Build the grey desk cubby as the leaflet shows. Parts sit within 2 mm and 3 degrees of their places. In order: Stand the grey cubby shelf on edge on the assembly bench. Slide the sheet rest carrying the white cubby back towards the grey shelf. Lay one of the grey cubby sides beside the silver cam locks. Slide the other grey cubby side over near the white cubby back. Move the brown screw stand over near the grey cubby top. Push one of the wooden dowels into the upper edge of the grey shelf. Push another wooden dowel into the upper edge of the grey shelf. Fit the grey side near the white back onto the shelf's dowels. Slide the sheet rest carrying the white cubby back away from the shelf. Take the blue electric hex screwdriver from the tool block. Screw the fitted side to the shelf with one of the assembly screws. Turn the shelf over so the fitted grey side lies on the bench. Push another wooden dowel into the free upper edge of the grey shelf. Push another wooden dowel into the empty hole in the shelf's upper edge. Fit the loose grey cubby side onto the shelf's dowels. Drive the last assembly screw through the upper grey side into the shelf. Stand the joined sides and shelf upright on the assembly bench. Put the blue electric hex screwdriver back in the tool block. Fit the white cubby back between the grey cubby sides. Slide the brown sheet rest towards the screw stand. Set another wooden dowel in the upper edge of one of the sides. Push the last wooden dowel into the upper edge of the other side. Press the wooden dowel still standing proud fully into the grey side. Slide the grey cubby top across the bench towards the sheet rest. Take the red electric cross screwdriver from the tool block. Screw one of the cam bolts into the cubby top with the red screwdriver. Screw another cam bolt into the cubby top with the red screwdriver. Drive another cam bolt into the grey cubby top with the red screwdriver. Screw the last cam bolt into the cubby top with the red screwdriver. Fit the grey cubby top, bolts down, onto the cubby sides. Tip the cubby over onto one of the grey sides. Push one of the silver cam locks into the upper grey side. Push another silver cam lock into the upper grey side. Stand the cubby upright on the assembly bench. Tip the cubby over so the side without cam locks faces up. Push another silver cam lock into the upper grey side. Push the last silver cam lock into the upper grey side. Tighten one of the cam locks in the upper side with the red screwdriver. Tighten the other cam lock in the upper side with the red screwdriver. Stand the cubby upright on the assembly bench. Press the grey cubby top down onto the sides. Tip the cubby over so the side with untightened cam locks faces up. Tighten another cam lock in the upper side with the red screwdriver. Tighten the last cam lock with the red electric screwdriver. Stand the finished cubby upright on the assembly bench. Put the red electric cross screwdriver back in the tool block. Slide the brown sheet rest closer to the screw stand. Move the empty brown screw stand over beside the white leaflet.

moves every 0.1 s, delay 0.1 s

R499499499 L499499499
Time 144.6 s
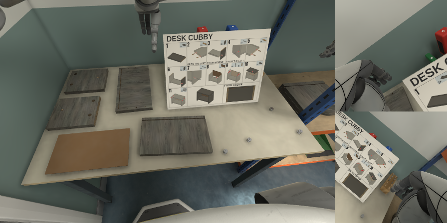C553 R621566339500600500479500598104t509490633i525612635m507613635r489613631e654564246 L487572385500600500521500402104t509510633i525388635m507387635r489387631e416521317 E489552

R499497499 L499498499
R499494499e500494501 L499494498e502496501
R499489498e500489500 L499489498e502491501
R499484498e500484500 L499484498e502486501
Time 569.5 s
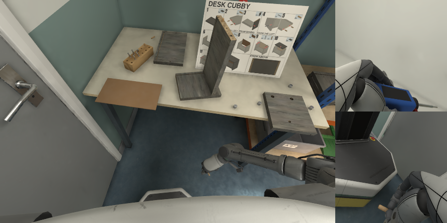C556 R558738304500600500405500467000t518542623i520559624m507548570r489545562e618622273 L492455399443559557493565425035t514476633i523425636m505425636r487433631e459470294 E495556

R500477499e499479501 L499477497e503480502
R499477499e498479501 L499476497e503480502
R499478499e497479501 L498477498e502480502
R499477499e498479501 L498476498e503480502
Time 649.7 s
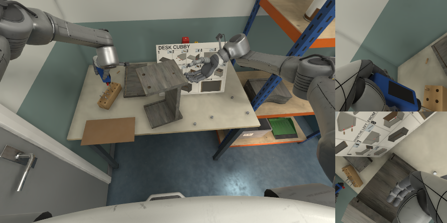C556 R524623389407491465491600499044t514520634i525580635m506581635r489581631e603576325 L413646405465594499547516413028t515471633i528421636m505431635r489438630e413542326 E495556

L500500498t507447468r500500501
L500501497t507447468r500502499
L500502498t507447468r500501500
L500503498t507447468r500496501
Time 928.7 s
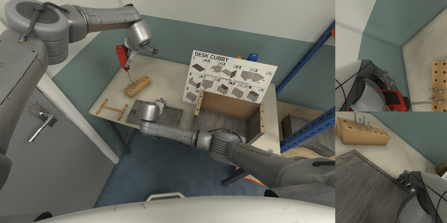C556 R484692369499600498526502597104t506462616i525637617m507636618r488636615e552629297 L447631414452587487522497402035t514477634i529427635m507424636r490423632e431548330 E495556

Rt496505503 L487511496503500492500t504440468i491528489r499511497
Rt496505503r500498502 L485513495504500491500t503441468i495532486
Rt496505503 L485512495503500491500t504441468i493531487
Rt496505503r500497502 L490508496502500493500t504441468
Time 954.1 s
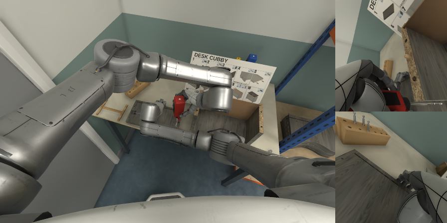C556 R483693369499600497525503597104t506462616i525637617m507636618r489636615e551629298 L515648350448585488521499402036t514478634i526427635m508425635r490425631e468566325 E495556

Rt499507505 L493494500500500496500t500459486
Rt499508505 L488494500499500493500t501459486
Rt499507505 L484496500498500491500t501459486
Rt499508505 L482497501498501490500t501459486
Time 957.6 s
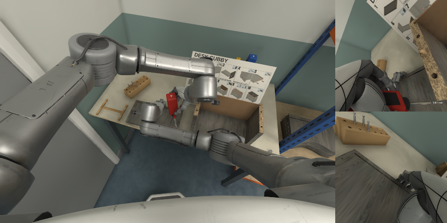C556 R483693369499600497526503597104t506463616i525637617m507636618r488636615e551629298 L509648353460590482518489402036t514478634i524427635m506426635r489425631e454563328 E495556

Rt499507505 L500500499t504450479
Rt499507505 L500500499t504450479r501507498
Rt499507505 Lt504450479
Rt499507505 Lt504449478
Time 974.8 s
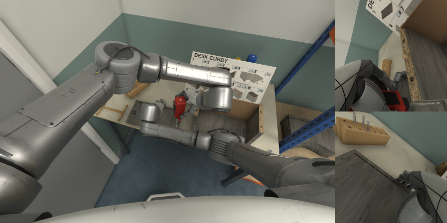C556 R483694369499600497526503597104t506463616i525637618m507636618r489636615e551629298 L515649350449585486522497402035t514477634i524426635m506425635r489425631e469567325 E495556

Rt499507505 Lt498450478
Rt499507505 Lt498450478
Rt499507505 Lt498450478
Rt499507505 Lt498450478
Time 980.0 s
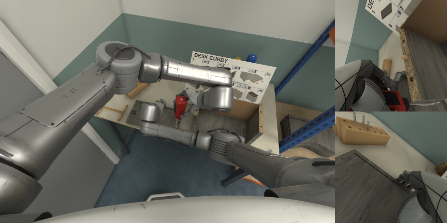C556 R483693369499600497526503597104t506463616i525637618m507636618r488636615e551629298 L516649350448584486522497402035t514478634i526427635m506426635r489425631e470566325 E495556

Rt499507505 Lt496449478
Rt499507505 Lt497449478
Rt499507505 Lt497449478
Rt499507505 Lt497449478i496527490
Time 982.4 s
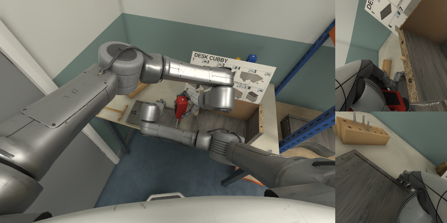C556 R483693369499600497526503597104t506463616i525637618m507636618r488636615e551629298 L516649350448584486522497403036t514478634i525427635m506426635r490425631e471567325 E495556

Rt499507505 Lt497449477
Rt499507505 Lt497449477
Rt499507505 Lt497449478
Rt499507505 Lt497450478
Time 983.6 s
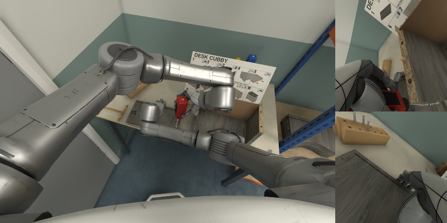C556 R483693369499600497526503597104t506463616i525637618m507636618r488636615e551629298 L517649350448584486522497403035t514478634i525426635m506426635r490425631e471567325 E495556

Rt499507505 L501503499t497449477
Rt499507505 Lt497449477
Rt499507505 L501504499t497450478
Rt499507505r500499501 Lt497450478
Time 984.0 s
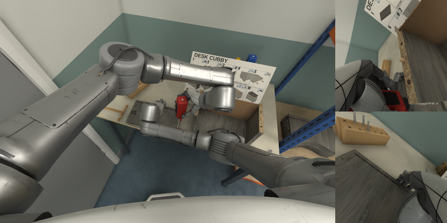C556 R483693369499600497526503597104t506463616i525637618m507636618r488636615e551629298 L517649350448585486522497402035t514477634i525426635m507425635r490425631e471567324 E495556

Rt499507505 L499502499t497450478
Rt499507505 Lt497450478
Rt499507505r500498501 Lt497450478i497528489
Rt499507505 Lt497450478
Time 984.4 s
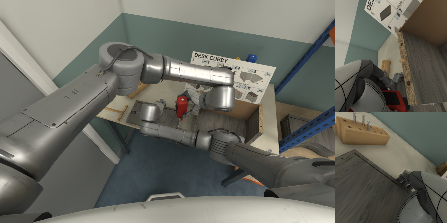C556 R483693369499600497526503597104t506463616i525637618m507636618r488636616e551629298 L518649350449585486522497403035t514477634i525426635m507425635r490425631e471567324 E495556

Rt499507505 Lt497450478
Rt499507505 Lt497450478
Rt499507505 Lt497450478
Rt499507505 Lt497450478
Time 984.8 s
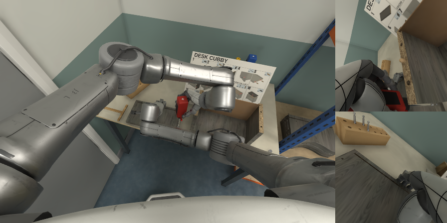C556 R483693369499600497526503597104t506463616i525637618m507636618r488636616e551629298 L517649350449585486522497403035t514477634i527426635m507425635r490424631e471567324 E495556

Rt499507505 Lt497450478
Rt499507505 Lt497450478
Rt499507505 Lt498450478
Rt499507505 Lt498450478
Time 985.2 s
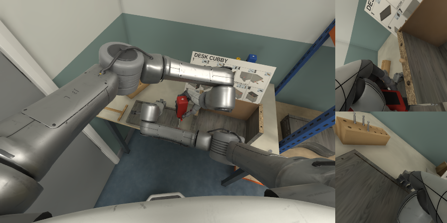C556 R483693369499600497526503597104t506463616i525637618m507636618r488636616e551629298 L518649350449585486522497403035t514477634i527427635m507425635r490424631e471567324 E495556

Rt499507505 Lt498450478
Rt499507505 Lt498450478
Rt499507505 Lt498450478
Rt499507505 Lt498450478
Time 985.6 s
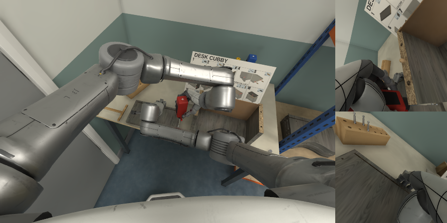C556 R483693369499600497526503597104t506463616i525637618m507636618r488636616e551629298 L517649350449585486522497403035t514477634i527427635m507425635r490424631e471567324 E495556

Rt499507505 Lt498450478
Rt499507505 Lt498450478
Rt499507505 Lt498450478
Rt499507505 Lt498450478
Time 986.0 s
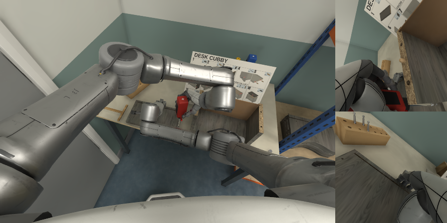C556 R483693369499600497526503597104t506463616i525637618m507636618r488636616e551629298 L517649350449585486522497403035t514477634i527426635m507425635r490424631e471567324 E495556

Rt499507505 Lt498450478
Rt499507505 Lt498450478
Rt499507505 Lt499450478
Rt499507505 Lt499450478
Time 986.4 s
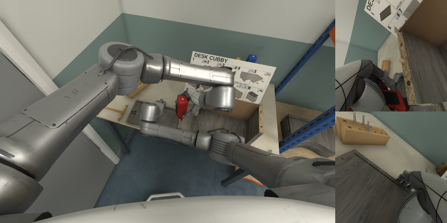C556 R483693369499600497526503597104t506463616i525637618m507636618r488636616e551629298 L518649350449585486522497403035t514477634i527427635m507425635r490424631e471567324 E495556

Rt499507505 Lt499450478
Rt499507505 Lt499450478
Rt499507505 Lt499450478
Rt499507505 Lt499450478
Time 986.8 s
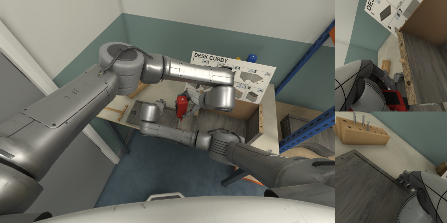C556 R483693369499600497526503597104t506463616i525637618m507636618r488636616e551629298 L517649350449585486522497403035t514477634i527427635m507425635r490424631e471567324 E495556

Rt499507505 Lt499450478
Rt499507505 Lt499450478
Rt499507505 Lt499450478
Rt499507505 Lt499450478
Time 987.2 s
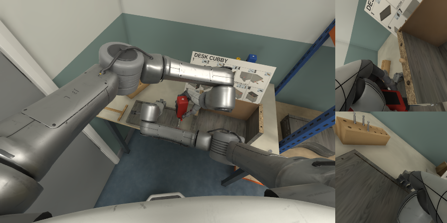C556 R483693369499600497526503597104t506463616i525637618m507636618r488636616e551629298 L517649350449585486522497403035t514477634i527426635m507425635r490424631e471567324 E495556

Rt499507505 Lt499450478
Rt499507505 Lt500450478
Rt499507505 Lt500450478i495528489
Rt499507505 Lt500450479
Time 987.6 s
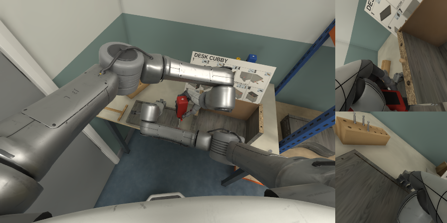C556 R483693369499600497526503597104t506463616i525637618m507636618r488636616e551629298 L518649350449585486522497403035t514477634i527427635m507425635r490424631e471567324 E495556

Rt499507505 Lt500450478
Rt499507505 Lt500450478
Rt499507505 L498501499t500450478
Rt499507505 L497500499t500450478
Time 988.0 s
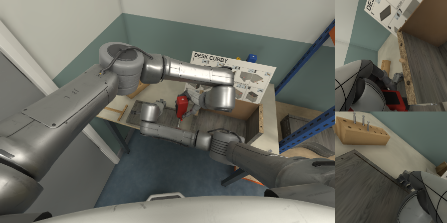C556 R483693369499600498526503597104t506463616i525637618m507636618r488636616e551629298 L518649350449585486522497403035t514477634i525426635m507425635r490424631e471567324 E495556

Rt499507505 L497499500t500450478
Rt499507505 L497498499t500450478
Rt499508505 L498498499t500450478m500514495
Rt499508505 L498498499t500450478
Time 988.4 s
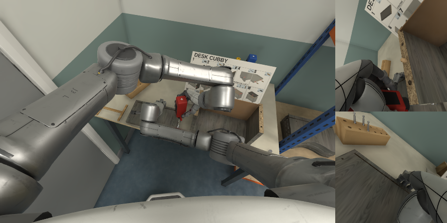C556 R483693369499600497526503597104t506462616i525637618m507636618r488636616e551629298 L517649350450585486522497403035t514477634i525426635m507425635r490424631e470566325 E495556

Rt499508505 Lt500450478
Rt499507505 L499499499t500450478
Rt499507505 Lt500450478
Rt499507505 Lt500450478
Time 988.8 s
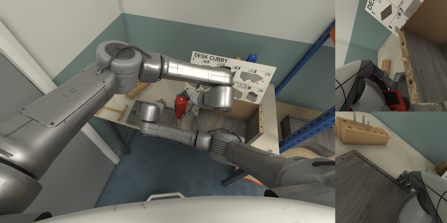C556 R483693369499600497526503597104t506463616i525637618m507636618r488636616e551629298 L516649350450585486522497403035t514477634i525426635m507425635r490424631e470566325 E495556

Rt499507505 Lt500450478
Rt499507505 Lt500450478
Rt499507505 Lt500450478
Rt499507505 L498499499t500450478
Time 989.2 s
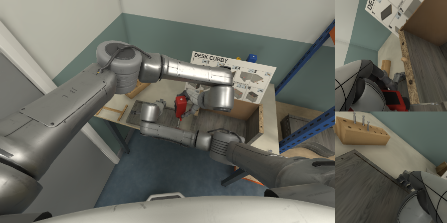C556 R483693369499600497526503597104t506463616i525637618m507636618r488636616e551629298 L517649350450585486522497403035t514477634i525426635m507425635r490424631e470566325 E495556

Rt499507505 Lt500450478
Rt499507505 L497499499t500450478
Rt499507505 L497499499t500450478
Rt499507505 Lt500450478
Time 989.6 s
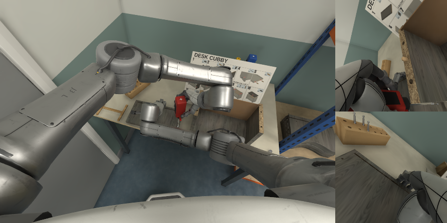C556 R483693369499600497526503597104t506463616i525637618m507636618r488636616e551629298 L516649350450585486522497402035t514477634i525426635m507425635r490424631e469566325 E495556

Rt499507505 L498500499t500450478
Rt499507505 Lt500450478
Rt499507505 Lt500450478
Rt499507505 Lt500450478
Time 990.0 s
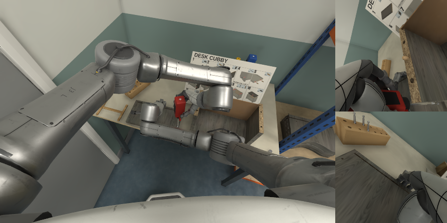C556 R483693369499600497526503597104t506463616i525637618m507636618r488636616e551629298 L516649350450585486522497403035t514477634i525426635m507425635r490424631e469566325 E495556

Rt499507505 Lt500450478
Rt499507505 Lt501450478
Rt499507505 L499499499t501450478
Rt499507505 Lt501450478
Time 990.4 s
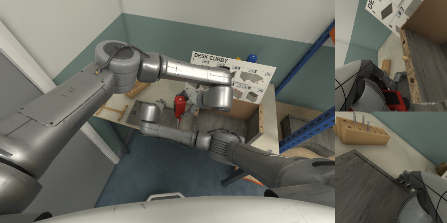C556 R483693369499600497526503597104t506463616i525637618m507636618r488636616e551629298 L516649350450585486522497403035t514477634i525426635m507425635r490424631e469566325 E495556

Rt499507505 L498499499t501450478
Rt499507505 Lt501450478
Rt499507505 Lt501450478
Rt499507505 Lt501450478
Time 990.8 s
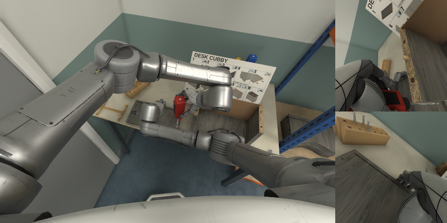C556 R483693369499600497526503597104t506463616i525637618m507636618r488636616e551629298 L515649350450585486522497403035t514477634i525426635m507425635r490424631e468566325 E495556

Rt499507505 Lt501450478
Rt499507505 Lt501450478
Rt499507505 Lt501450478
Rt499507505 Lt501450478
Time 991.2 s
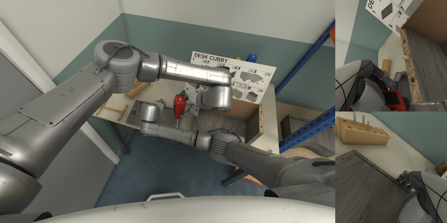C556 R483693369499600497526503597104t506463616i525637618m507636618r488636616e551629298 L515649350450585486522497403035t514477634i525426635m507425635r490424631e468566325 E495556

Rt499507505 Lt501450478
Rt499507505 Lt501450478
Rt499507505 Lt501450478
Rt499507505 L499503499t501450478
Rt499507505 L499506499t501450478
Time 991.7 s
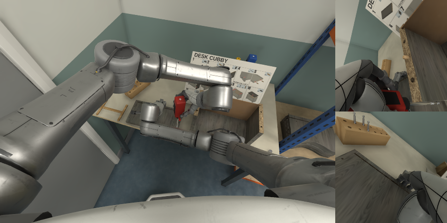C556 R483693369499600497526503597104t506463616i525637618m507636618r488636616e551629298 L515649350450585486522497403035t514477634i525426635m507425635r490424631e468566325 E495556

Rt499507505 L499507498t501450478
Rt499507505 Lt501450478
Rt499507505 Lt501450478
Rt499507505 Lt507450478i497528490m499515495r499506499
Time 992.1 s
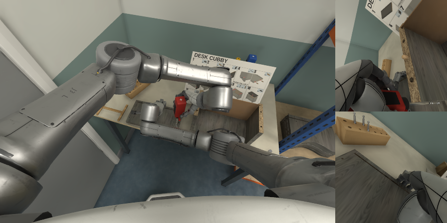C556 R483694369499600497526503597104t506463616i525637618m507636618r488636616e551629298 L515649351449585486522498403035t514477634i525426635m507425635r490425631e469567325 E495556

Rt499507505 L499506498t507449478
Rt499507505 Lt507450478
Rt499507505 Lt507450478r500506499
Rt499507505 Lt507450478
